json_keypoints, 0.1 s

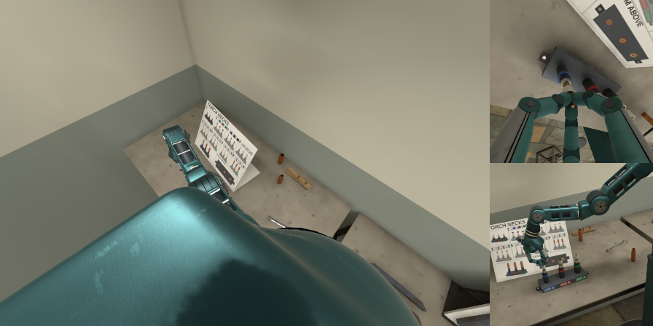R 141 542 154, 3 -24 -97, 12 -96 24, 2, tips 0 -9 152, 8 5 152, -8 5 153. Base. Camera 74 53 867, 34 40 -85, 76 -65 0
{"arm": {"points": [136.7, 570.4, 270.9, 139.2, 552.7, 151.7, 141.9, 531.3, 157.0], "thumb": [0.0, -9.2, 151.6], "index": [8.4, 4.8, 151.8], "middle": [-8.2, 4.7, 152.7]}, "base": [0.0, 0.0, 0.000]}

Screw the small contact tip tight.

{"arm": {"points": [137.0, 570.2, 271.3, 139.8, 551.4, 152.4, 142.3, 532.1, 157.2], "thumb": [0.0, -7.7, 150.6], "index": [5.4, 3.8, 150.4], "middle": [-4.7, 3.2, 151.2]}, "base": [-0.1, 0.0, 0.000]}
